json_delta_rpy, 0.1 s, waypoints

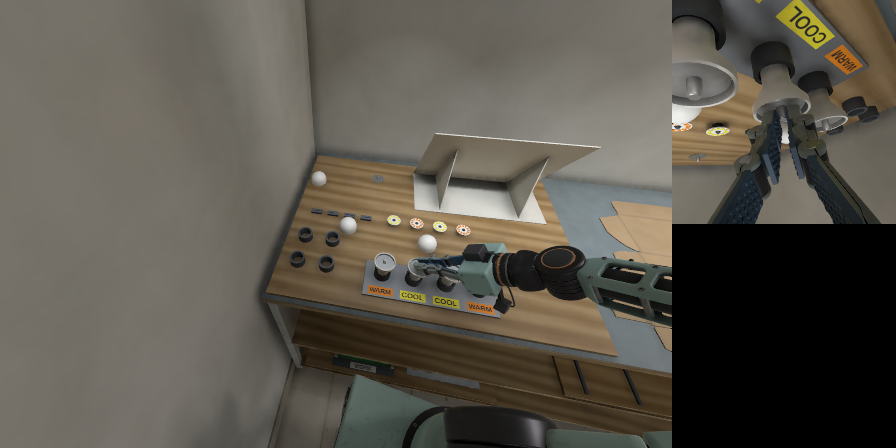R 405 75 107, 26 67 -69, -93 37 0, 9. Base. Camera -7 161 693, 61 22 -77, 34 -94 0

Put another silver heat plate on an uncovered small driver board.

{"arm": {"position": {"x": 0.1, "y": 0.2, "z": -0.4}, "rotation": {"roll": -0.1, "pitch": 0.0, "yaw": 0.0}, "grip": 0.05}, "base": {"forward": 0.0, "left": -0.2, "turn_left": 0.0}}
